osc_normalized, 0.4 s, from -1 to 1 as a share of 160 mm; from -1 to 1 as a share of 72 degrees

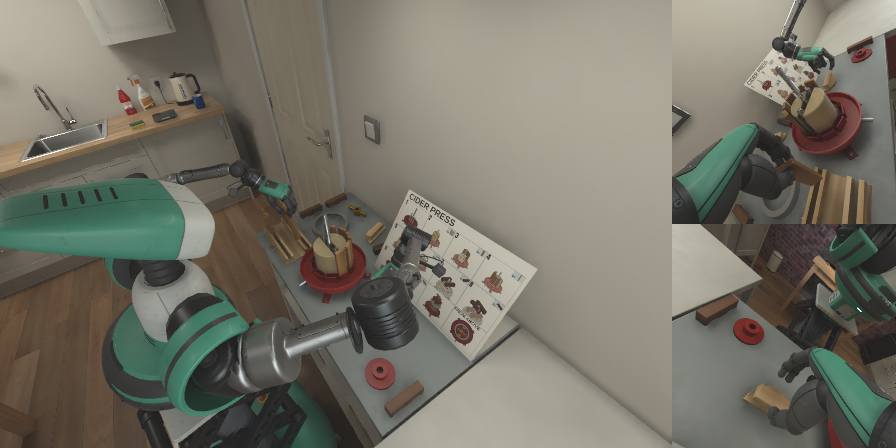R 465 -253 75, 0 -1 -100, -98 19 0, 44, tips 15 18 124, 24 76 125, 6 76 125, -10 40 66, -21 38 59. L 471 204 187, 13 -12 -98, -51 84 -17, 6, tips 15 -36 124, 24 -57 125, 6 -56 125, -10 -42 56, -22 -42 51. Base. Camera 59 -579 831, 48 60 -64, 72 -69 -11

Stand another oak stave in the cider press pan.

[0.000, 0.000, 0.000, 0.000, 0.000, 0.000, 0.09, 0.000, 0.000, 0.000, 0.000, 0.000, 0.000, 0.000, 0.000, 0.000, 0.000, 0.000, 0.000, 0.000, 0.000, 0.000, 0.104, -0.327, 0.094, -0.069, -0.055, -0.384, 1.00, 0.000, 0.000, 0.000, 0.000, 0.000, 0.000, 0.000, 0.000, 0.000, 0.000, 0.000, 0.000, 0.000, 0.000, 0.000, 0.000, 0.000, 0.000]
